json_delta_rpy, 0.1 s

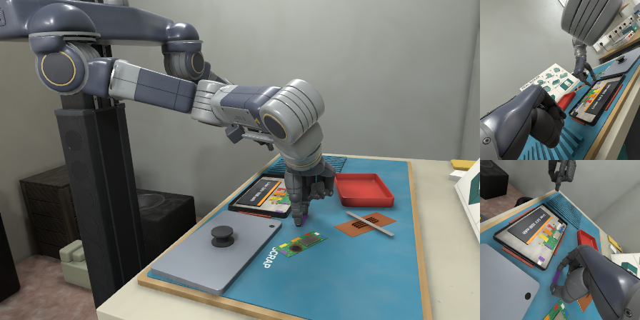R 547 -160 866, 0 0 -100, 0 100 0, 17, tips 15 24 124, 15 70 125, 6 43 68, -10 40 60, -21 39 55. L 404 88 924, 50 -35 -79, -64 45 -61, 0, tips 21 -44 80, 17 -47 124, 6 -44 75, -10 -40 66, -22 -39 60. Base. Camera 683 -716 1140, -40 87 -28, 91 40 -5

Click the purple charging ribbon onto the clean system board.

{"right": {"position": {"x": 0.4, "y": -0.3, "z": 2.3}, "grip": 0.03, "middle": {"middle_x": 0.0, "middle_y": 0.0, "middle_z": -0.9}, "ring": {"ring_x": 0.1, "ring_y": 0.4, "ring_z": -1.6}, "little": {"little_x": -0.4, "little_y": 0.0, "little_z": -1.0}}}
